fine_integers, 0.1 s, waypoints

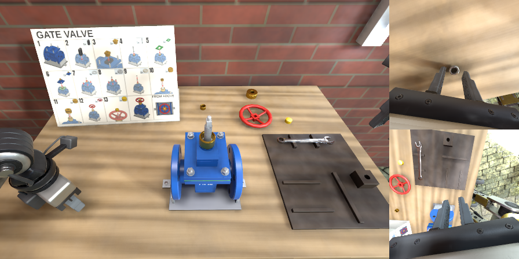R 300 -284 274, 0 0 -100, -94 -35 0, 20. L 286 297 19, 0 0 -100, -49 -87 0, 36. Base. Head 0 49. Camera 118 0 473, 66 0 -75, 0 -100 0
29957,-28409,27381,25778,-17956,47,1992,28601,29658,1902,30377,-7994,-17,3576,0,0,0,1,8492

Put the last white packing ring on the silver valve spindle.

30012,-28392,27418,25777,-17958,44,1992,28601,29658,902,30371,-7958,-9,3576,-25,8,-1,-64,8479
